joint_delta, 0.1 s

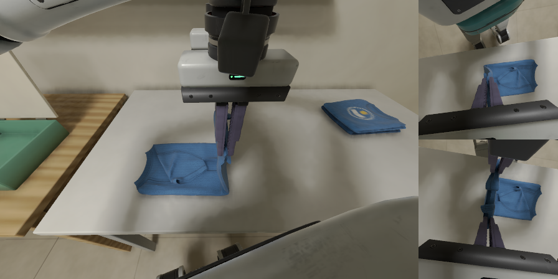R joints 131 31 -114 91 -53 91 70, 444 -154 963, -5 0 -100, 30 95 -1, 7. L joints 112 -7 -76 87 111 -101 81, 307 -111 964, 0 -1 -100, 30 95 -1, 8. Torso joints 212. Base. Head -18 47. Camera 146 -25 1181, 65 -21 -73, -31 -95 0

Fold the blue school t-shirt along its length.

R493471503481503502510499 L490530504528499503497499 B500500500
